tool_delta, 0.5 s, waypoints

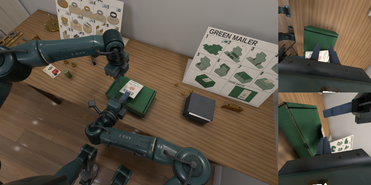R -41 526 237, 44 34 83, 16 -94 30, 0. L -76 514 325, -1 100 0, 47 0 88, 28. Base. Camera 648, 3 90 43, 100 -3 0

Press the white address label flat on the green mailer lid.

R499464501493500500500 L429499536500499500500 B500500500
